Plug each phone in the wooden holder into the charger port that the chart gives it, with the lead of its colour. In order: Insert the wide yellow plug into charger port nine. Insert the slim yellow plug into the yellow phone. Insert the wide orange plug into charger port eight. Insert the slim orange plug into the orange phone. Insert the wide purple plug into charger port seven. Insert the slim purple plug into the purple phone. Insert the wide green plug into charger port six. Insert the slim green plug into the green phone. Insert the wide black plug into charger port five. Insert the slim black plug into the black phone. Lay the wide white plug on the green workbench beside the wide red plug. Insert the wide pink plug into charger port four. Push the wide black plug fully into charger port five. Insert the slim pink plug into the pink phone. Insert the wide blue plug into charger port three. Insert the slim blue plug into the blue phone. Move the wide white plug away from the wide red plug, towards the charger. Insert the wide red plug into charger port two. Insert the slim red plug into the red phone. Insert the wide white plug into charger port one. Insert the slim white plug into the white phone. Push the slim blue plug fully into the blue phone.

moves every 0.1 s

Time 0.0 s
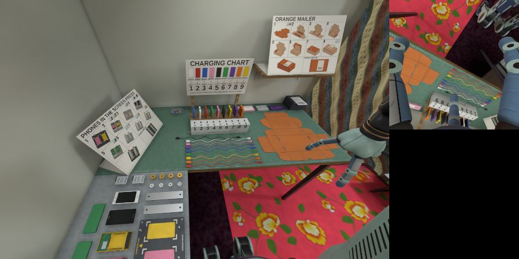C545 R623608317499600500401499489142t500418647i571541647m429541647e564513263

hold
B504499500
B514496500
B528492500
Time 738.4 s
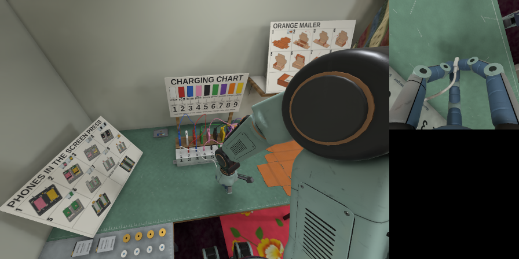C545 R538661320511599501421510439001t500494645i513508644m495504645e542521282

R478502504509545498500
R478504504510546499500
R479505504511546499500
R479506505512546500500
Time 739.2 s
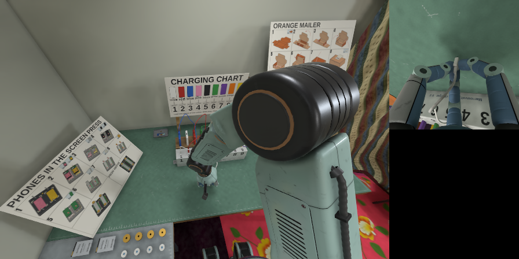C545 R519665325523597510423512563001t500495645i513508644m495504645e529527287

R487506504
R491504502
hold
hold
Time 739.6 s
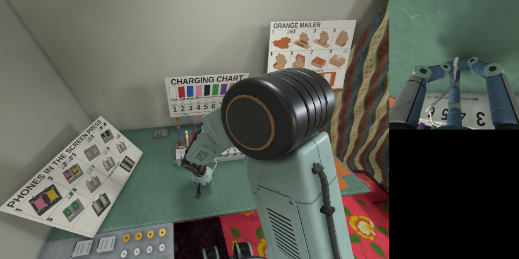C545 R515667326524597510426511566001t500495645i513508644m495504645e526529289

hold
R499501500501500498500t500513492i487492492m518489487
R498503500501500496500t500511494i490494494m515490489
R499504500500500496500t500510495i491495496m514491491
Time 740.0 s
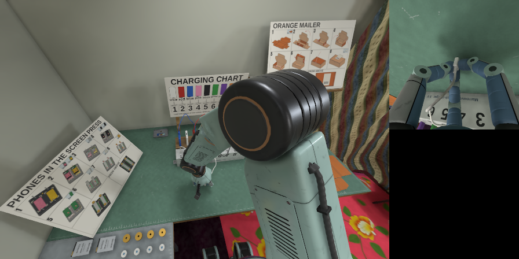C545 R515667326526596511426513566002t500494645i513508644m495504645e525530289

R500503500500500499500t500509495i492495496m512492492
R501502500499500505500t500508495i493495496
R502502499499500509500t500508496i494496497m511492493
R502502500499500511500m511493493
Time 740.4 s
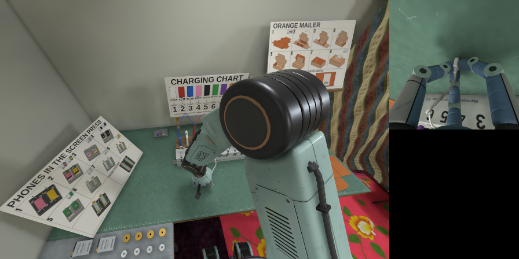C545 R515668326521597510426510566002t500494645i513508644m495504646e526530290

R502502500498500512500t500507496i495496497m510493493
R502502500498500511500
R502501500499500510500t500507496
R501501500500500507500i496497498m510493494
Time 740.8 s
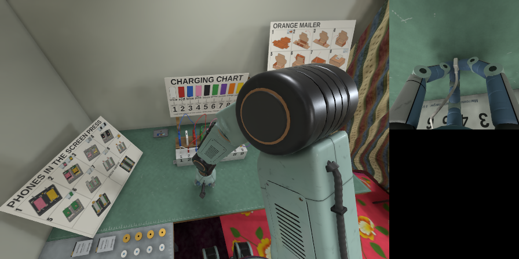C545 R515668326505600508425499566002t500494645i513508644m495504646e532528289

hold
hold
R500500500t500509495i493496496m512492492
R500497500t500515491i486491491m519488485
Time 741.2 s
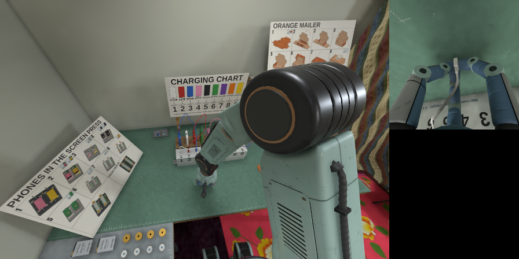C545 R515668326503600508425497566002t500494645i513508644m495504646e533527289

R500493500t500517490i483490489m521486483
R500490499m521486483
R500493499
hold
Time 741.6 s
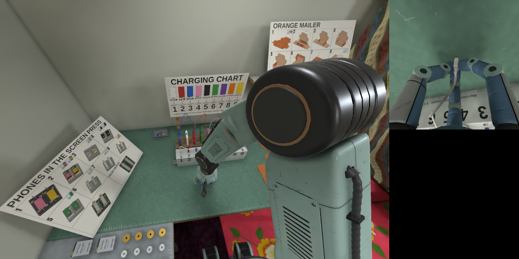C545 R515665326503600508425497566001t500495645i512508643m496504645e534526287

hold
R494487502500499500500
R488473503500498499500
R482460503500498499500
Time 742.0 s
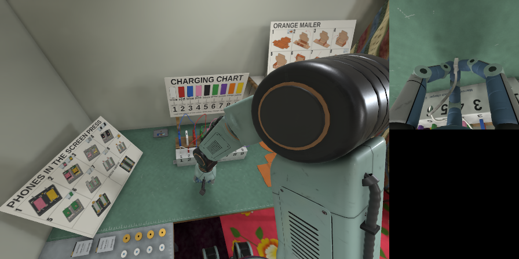C545 R513660327503600508424497565001t500495645i512508643m496505645e534523283

R478452505500498499500
R476449512500497499500
R476452520499497499500
R478460532499497499500
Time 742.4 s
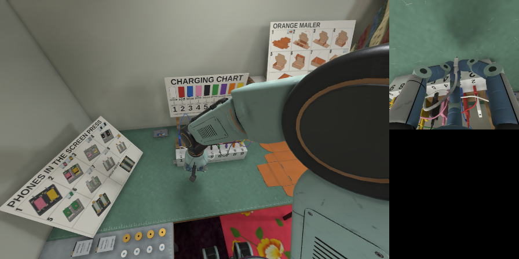C545 R503638332504600508422498562001t500495645i511508643m496505645e537518274

R480469543500497499500
R482475550500497499500
R485481553500497499500
R488490555
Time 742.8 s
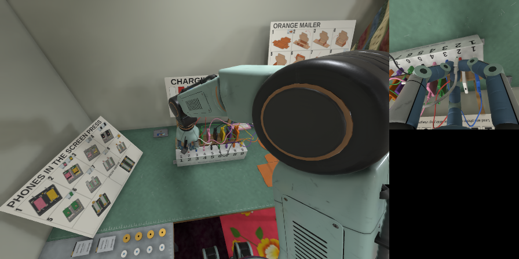C545 R495627352505600508419500558001t500495645i511508643m496505645e532523282

R491497558
R494503554
R497507547
R498511539
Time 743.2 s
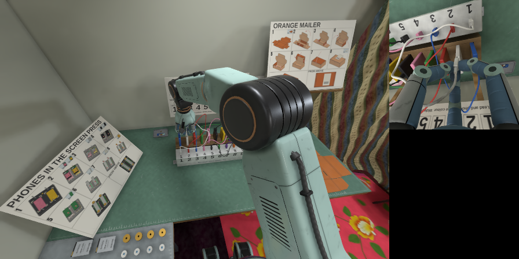C545 R492627375505600507419500558001t500495645i511508643m496505645e526536298

R499515530
R499515522
R500512515
R500506508
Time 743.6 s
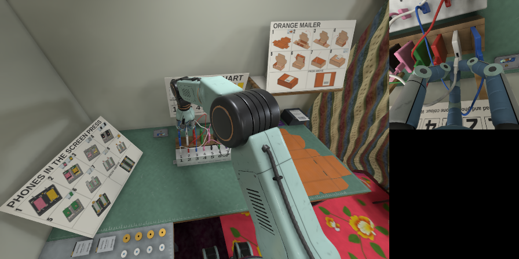C545 R492633386505600507419500558001t500495645i511508643m496505645e524546306

hold
hold
hold
R500505499501500499500
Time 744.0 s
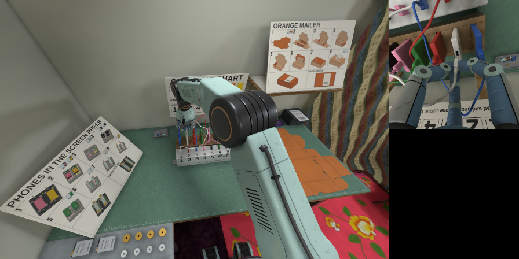C545 R492633387505600508419500558001t500495645i511508643m496505645e524546306

R500509499501499498500
R500509499501499498500
R500506500
R500504500
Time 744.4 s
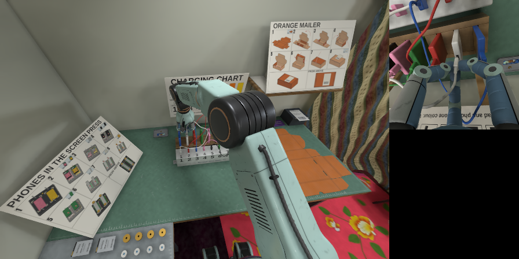C545 R492636386507599509418501557001t500495645i511508643m496504645e523547306

R500503500
R500503500
R500504500
hold
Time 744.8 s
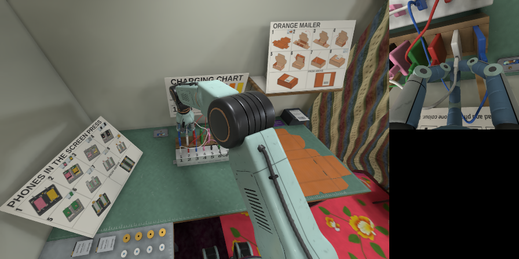C545 R492637387507599510418500557000t500495645i512508643m497503645e523547306

hold
hold
hold
R500503500500496500500t500518488i480487487m523486481
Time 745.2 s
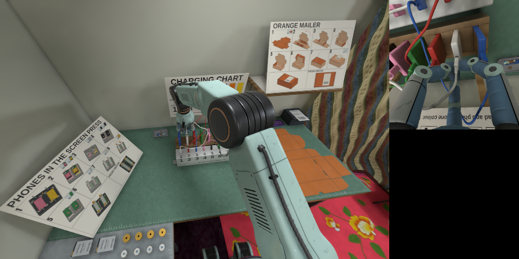C545 R492637387507599510418500557000t500496645i512508643m497503644e523547306

R500504500500493500500t500519487i480487486m524485479
R500504500499492500500i479487486
R500505500499493499500
R500506500500495499500
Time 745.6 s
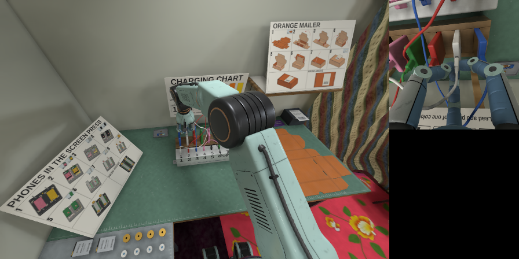C545 R491637387506599510412501548000t500496644i512508643m498502644e523547307

R500506500500498499500
R501506500500502499500
R501506500500506500500
R501506499499507501500
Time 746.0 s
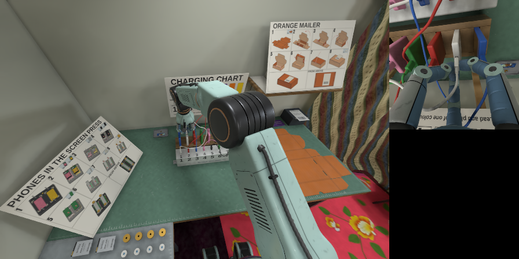C545 R492638387507599510414500552000t500496644i512508643m498502644e523547307

R501507499499506501500
R501507500498503500500
R501507500496498500500
R500508500499495500500
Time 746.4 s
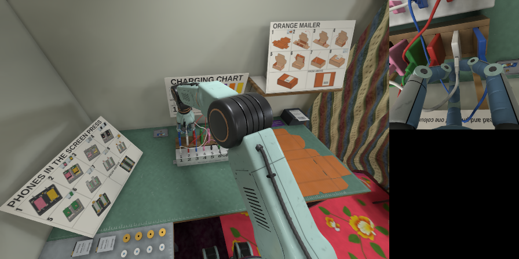C545 R492638387505600507415501553000t500496644i512508643m498501644e523549308

R501508499502494500500
R501507497504498501500
R501507497503502501500m523487480
R500507498500504499500
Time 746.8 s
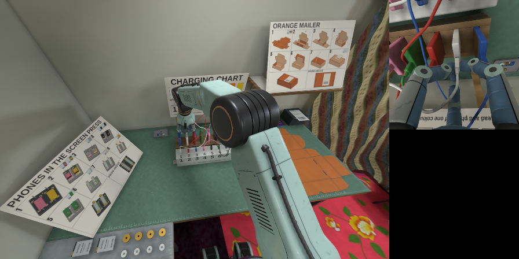C545 R492638387504599512414497551000t500497644i511510643m498502644e524546306

R500507499497504497500
R500508500495501498500
R500508500495498500500
R501507499499498501500
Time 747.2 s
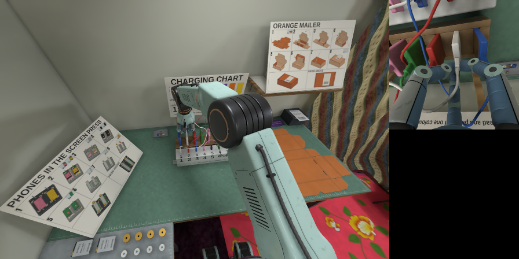C545 R492639387505600507415501552000t500497644i511509643m498502644e523549308

R501505498502499500500
R500505498
hold
R500505498500500500500
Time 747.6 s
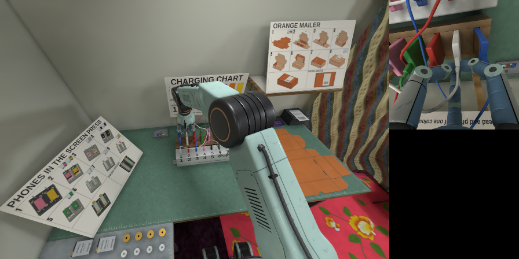C545 R492639387505599510414499552000t500497644i511509643m500502643e524548307

hold
hold
hold
R500503499
R500502499
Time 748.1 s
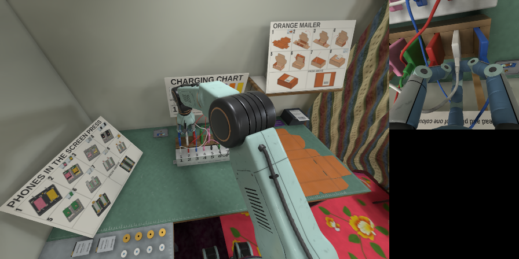C545 R492639387505599510414499552000t500496644i511509643m502506643e524547307

hold
R500501499
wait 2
Rt500500499i495496495m502492496
Rt500492502i506503499m488500503
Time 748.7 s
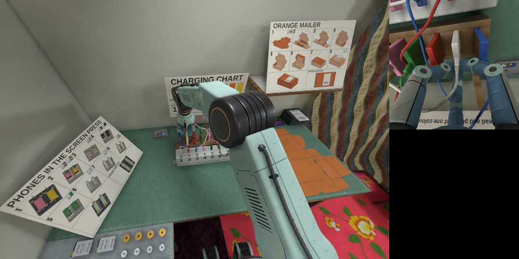C545 R492639387505599510414499552001t500495645i511509643m502506643e524547307

hold
Ri506504498m489501503
Ri507505501
Ri506504502m497501501
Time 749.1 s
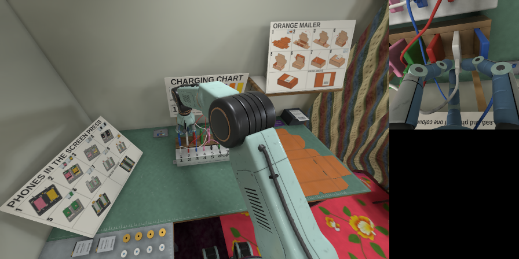C545 R492639387505599510414499551014t500488646i518513641m490506646e524547307

Ri507505504m499500501
Ri504503503
Ri502502503m501500500
Ri499500502m501500500
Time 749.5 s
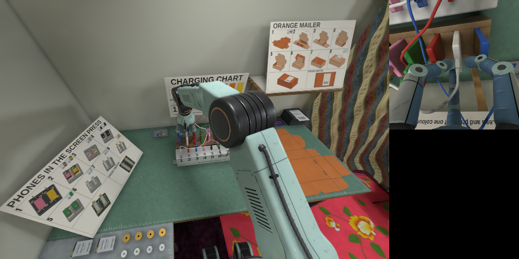C545 R492639387505599510414499551017t500488646i522515644m489506647e524547307

Ri495499500m502500500
Ri492497498
Ri491497495m502501500
R500500500i498499499m501500500
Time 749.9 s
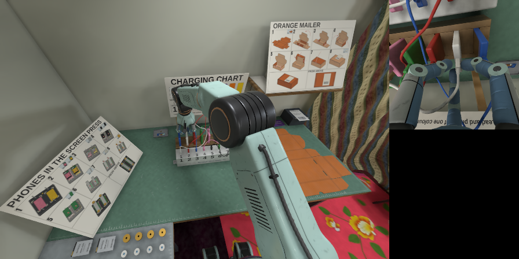C545 R492639387505599510414499551012t500488646i515512643m491506647e524547307

R500498500i505502502m499500500
R500494500t500498500i509504503m497501500
R500488500t500493500i510505502m493503500
R500482500t500488500i511504502m489506500
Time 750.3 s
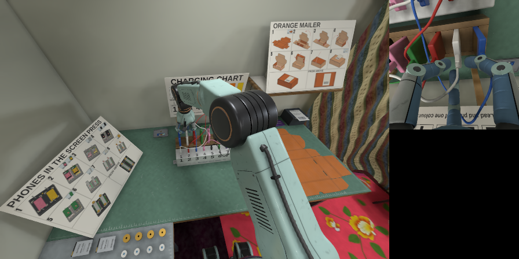C545 R492635387505599510414499551023t500484646i523516645m487507647e524546306

R498477500i506501501
R497480499i501499501
R498490500i496497500
R500498500i494496500
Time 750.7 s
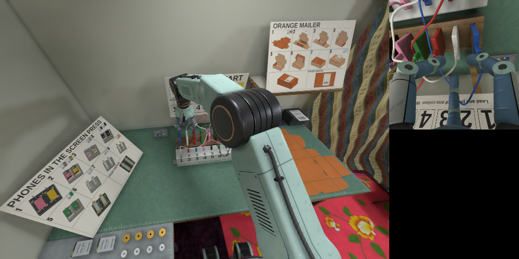C545 R491629387505599510414499551035t500476646i525515646m480512647e524545305

hold
hold
R498486499
R495471498
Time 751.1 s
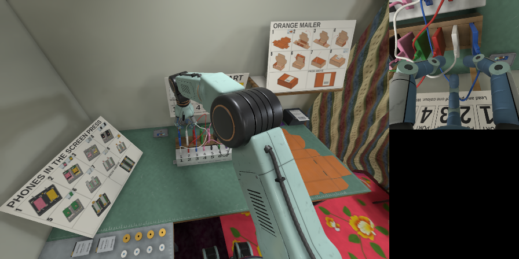C545 R490625386505599510414499552032t500476646i521513646m479512647e524544304

R493457491
R493453482i500500501
R497463464
R501482449
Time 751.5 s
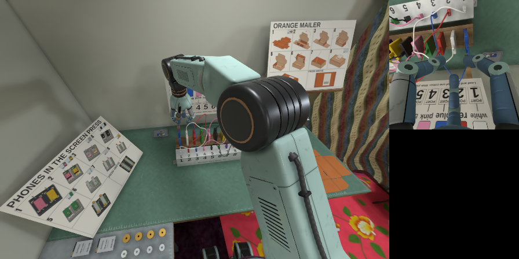C545 R488608375505599510414499551032t500476646i521513647m479512647e526535296

R502492440
R504498439
R507501439
R511502441
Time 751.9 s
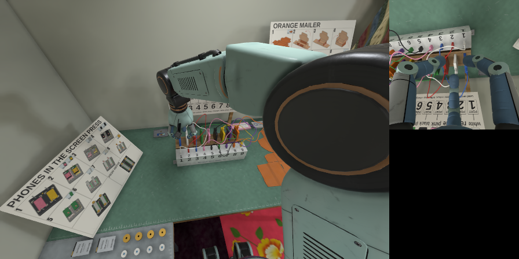C545 R490607352505599511414499551032t500476646i521513647m479512647e534520277

R521505445
R532508451
R541510456
R546511460
